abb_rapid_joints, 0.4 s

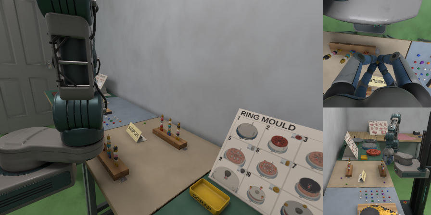R joints 41 -108 -15 139 -1 56 17, 271 103 156, 0 1 -100, 63 78 1, 8, tips 0 -13 157, 14 0 157, 0 14 157, -13 0 157. Torso joints 571. Base. Camera 79 -560 442, 64 71 -31, 76 -65 7
MoveAbsJ [40.8,-108.3,-15.1,138.7,-0.7,55.8,17.0], vmax, fine, tool0;
g_MoveTo 8.4;
Set_thumb [0.0,-12.9,157.0];
Set_index [14.5,0.0,157.0];
Set_middle [0.0,14.5,156.8];
Set_ring [-12.8,0.0,157.3];
Set_torso [571.5];
Set_base [0.0,0.0,0.0];

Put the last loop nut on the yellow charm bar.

MoveAbsJ [53.1,-110.2,-18.0,138.9,0.0,58.7,-32.8], vmax, fine, tool0;
g_MoveTo 0.0;
Set_thumb [0.0,-8.4,154.3];
Set_index [7.6,0.0,153.5];
Set_middle [0.0,7.5,153.2];
Set_ring [-4.6,0.0,152.8];
Set_base [0.0,0.1,0.0];
